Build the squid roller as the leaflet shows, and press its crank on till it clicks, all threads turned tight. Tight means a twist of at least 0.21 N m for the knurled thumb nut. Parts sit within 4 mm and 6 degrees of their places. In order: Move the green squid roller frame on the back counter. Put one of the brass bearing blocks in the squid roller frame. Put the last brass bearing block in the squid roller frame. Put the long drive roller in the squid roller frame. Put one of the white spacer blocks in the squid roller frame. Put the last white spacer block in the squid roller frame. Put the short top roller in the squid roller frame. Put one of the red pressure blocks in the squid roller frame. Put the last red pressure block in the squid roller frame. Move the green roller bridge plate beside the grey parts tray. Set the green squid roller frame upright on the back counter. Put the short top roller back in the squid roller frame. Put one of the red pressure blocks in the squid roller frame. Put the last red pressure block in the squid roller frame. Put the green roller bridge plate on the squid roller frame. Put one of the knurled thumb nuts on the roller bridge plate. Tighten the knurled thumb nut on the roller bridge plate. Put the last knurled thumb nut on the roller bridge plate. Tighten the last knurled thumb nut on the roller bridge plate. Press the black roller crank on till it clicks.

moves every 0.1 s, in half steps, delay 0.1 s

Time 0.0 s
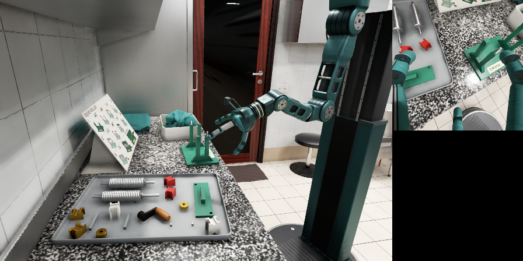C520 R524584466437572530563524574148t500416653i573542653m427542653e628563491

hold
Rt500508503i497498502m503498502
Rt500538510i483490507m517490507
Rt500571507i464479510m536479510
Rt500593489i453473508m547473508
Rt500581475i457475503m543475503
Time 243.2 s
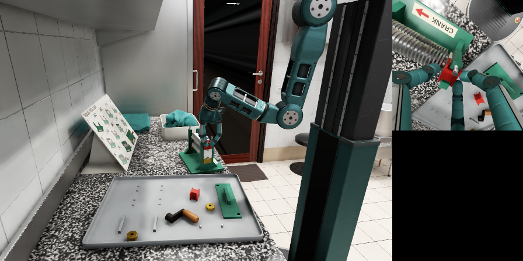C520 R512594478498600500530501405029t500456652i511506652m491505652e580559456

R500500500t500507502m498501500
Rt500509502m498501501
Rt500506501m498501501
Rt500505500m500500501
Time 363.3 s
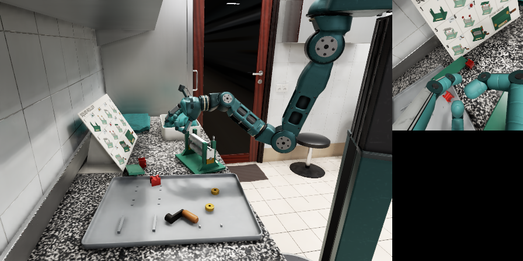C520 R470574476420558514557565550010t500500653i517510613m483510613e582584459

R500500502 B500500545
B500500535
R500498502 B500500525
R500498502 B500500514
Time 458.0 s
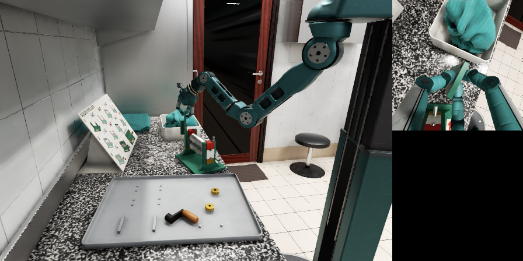C520 R488583551487585551599509511010t500487655i512507654m489507652e557569487

R528500501501500510500
R528502501499500510500
R526502501499500512500
R524502501501500512500t500504497i499499498m501499501
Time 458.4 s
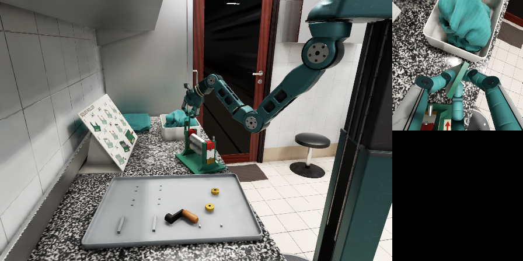C520 R494585552481584551598516509010t500487655i512507654m489507652e563574485

R524502499501500510500t500506495i498499496m502499502
R524502499501500510500t500508492m503498502
R522506499499500510500t500512491i496498495m505497500
R514506497t500515490i495497496m507496498
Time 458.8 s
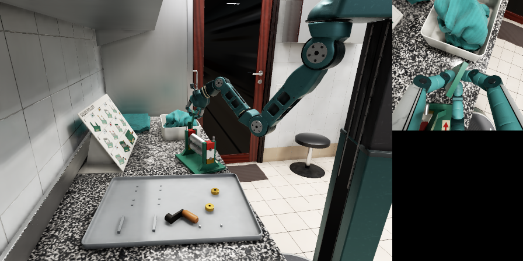C520 R499585552474582551597524509011t500486653i512507652m488507654e569578484

Rt500518491i494497498m507496495
hold
hold
Rt500489499i498499502m502499497
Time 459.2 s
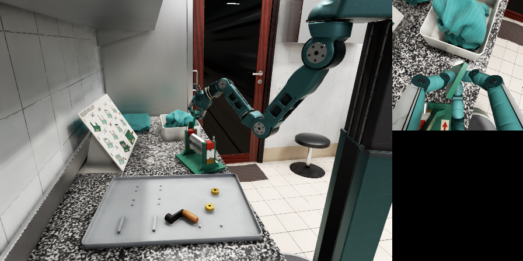C520 R500586552472581551596527509010t500487652i511507651m488507654e571579483

R500502498500500500500t500485498i497498502m503498496
Rt500487497i496497502m503498495
R498504502t500494499i498499501m501499498
Rt500504501i500500499m499501501
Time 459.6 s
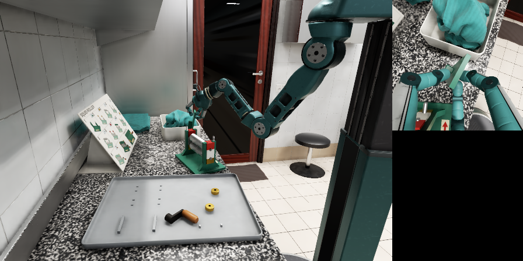C520 R500586552472581551596527509014t500475650i509505654m491505650e571579483

R500500500t500507502i502501498m498501503
Ri503502498
Rt500504501i505503498
R500500500i503502499
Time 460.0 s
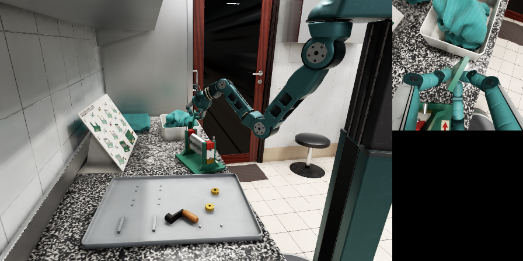C520 R500586552472581551596527509012t500480651i510506652m490506652e571579483

Ri501500500
Ri499499501m500500501
Ri498499501
hold
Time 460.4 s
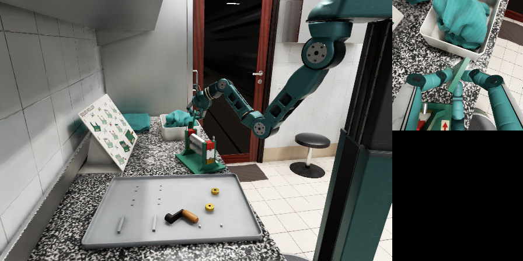C520 R500586552472581551596527509013t500481652i512507652m489506652e571579483

hold
hold
R498502500m500500499
hold
hold
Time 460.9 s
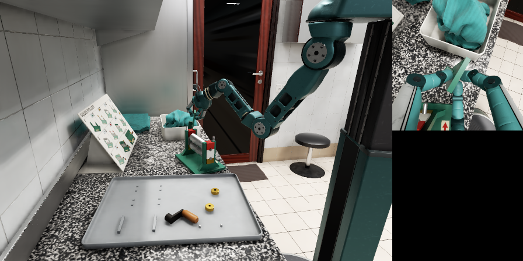C520 R500587552472581551596527509012t500481652i511506652m489506653e571579483

hold
R500506500
R500512500
R500510500
R500504500
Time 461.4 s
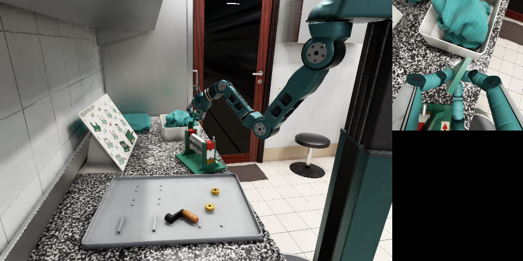C520 R500588552472581551596527509012t500481652i511506652m489506652e571579482

hold
hold
Rt500508501i499499500
Ri498499501
Rt500508500
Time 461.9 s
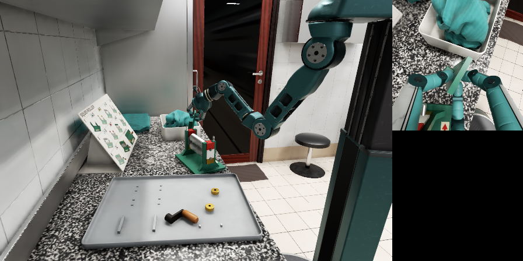C520 R500589552472581551596527509012t500483652i511506652m489506652e571579482

Rt500511498
Rt500515496i497498499m502499500
Rt500518494i497498497
Rt500520490i496498495m504498500
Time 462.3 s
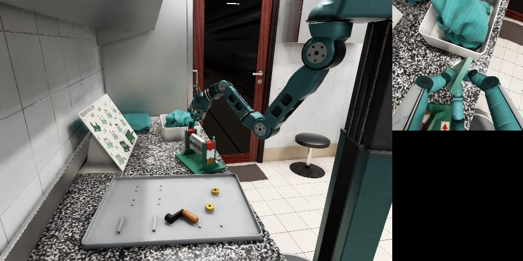C520 R500588552472581551596527509010t500487655i511507654m488507653e571579482

Rt500521487i497498496m505497499
Rt500519486i496498495m506497498
hold
hold
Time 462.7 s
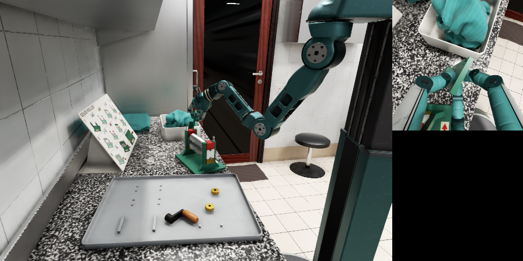C520 R500588552473582551596527509010t500488654i512507652m489507654e571579482

hold
R512504501498498508500
R526508505497498518500
R536512504497498524500
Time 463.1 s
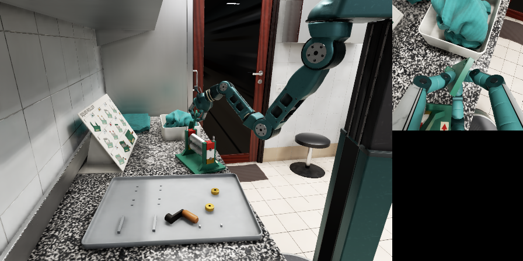C520 R502589553469581550595530510010t500488653i512507651m489507654e573580482

R538516502497498528500
R542522500500498532500
R544524498500498534500
R546522500500500534500
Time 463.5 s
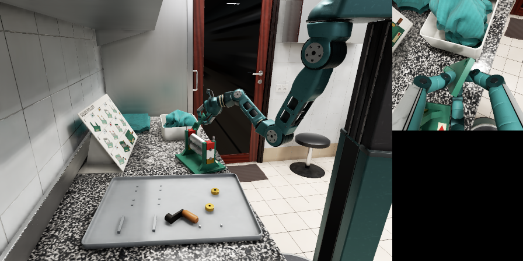C520 R510593553452573548586550510010t500488653i513507651m489507654e583585476

R546524502500500534500
R544526500500500534500
R540528500498502534500
R536530498498500532500
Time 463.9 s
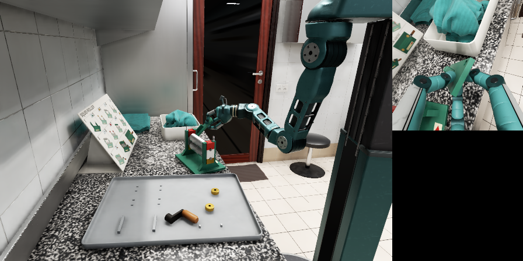C520 R519599553435559548571570510010t500488653i513507651m489507654e593589468

R534534498500500532500
R532538498500500534500
R528540501498500534500
R526538501498502532500
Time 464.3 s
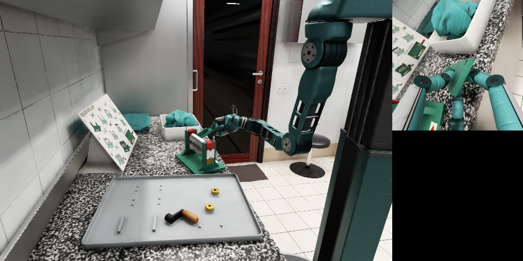C520 R526607553422542547551586508010t500488653i513507651m489507654e597590464

R522534501500502530500
R520530501501502526500
R516524503501502520500
R510512501501502512500
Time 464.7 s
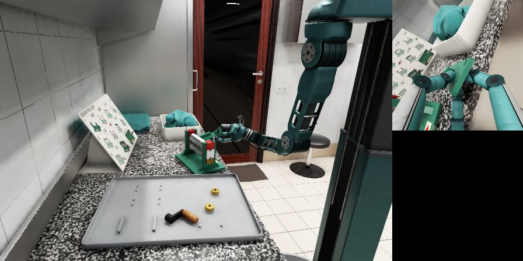C520 R530614553416525548532594507010t500488653i513507651m489507654e597589467

hold
hold
hold
hold
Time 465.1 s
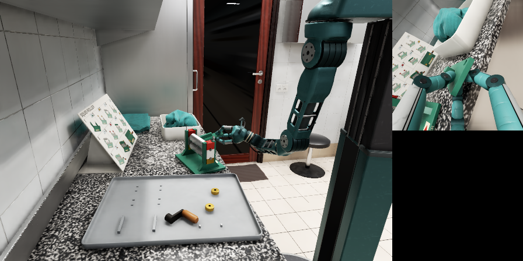C520 R531615554416522549529595507010t500488653i513507651m489507654e597589469

hold
hold
R502496498
hold
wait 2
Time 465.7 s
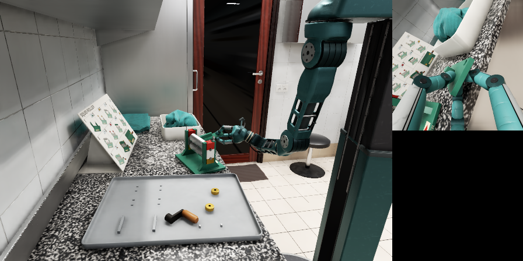C520 R531615553416523549530595507010t500488653i513507651m489507654e597589468

Rt500485499i494497502m502499498
Rt500488496i490494500m503499496
Rt500488496
Rt500482499i491495499m503498496
Rt500489502i495497499m501500499
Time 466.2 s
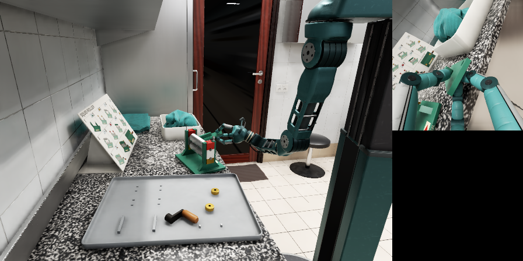C520 R531615553416522549529595507012t500477649i507504653m491505651e597589468

Rt500494503i500500498m499501502
Rt500501503i508504499
Ri510506500m499501502
Ri510506499
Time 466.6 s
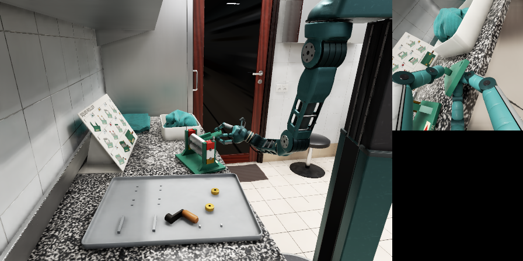C520 R531615553416522549529595507020t500466652i508505653m490506651e597589469

Ri508504499m500500501
Ri502501499
Ri495497500m504498499
Ri492495500m507496497
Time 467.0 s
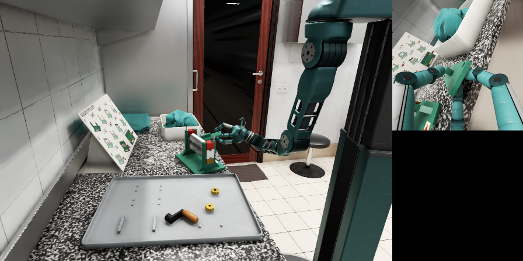C520 R531615553416522549529595507029t500467653i518510652m487508654e597589469

R500500500i490494501m510494496
R502510500496502502500i490494500m511493494
R504522498492504504500i490494499m510494494
R504530498490504505500i490494497m506496495
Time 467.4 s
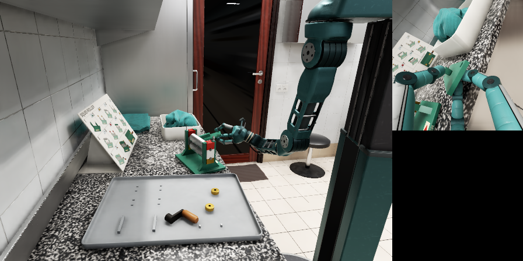C520 R532616553416522549529596506020t500467653i510506654m492505652e597589469

R502530498490502505500i495497497m502499497
R502528500490502505500i500500497m497502499
R502526500490502505500i503502498m496502501
R502524500492502502500i508504499m495503503
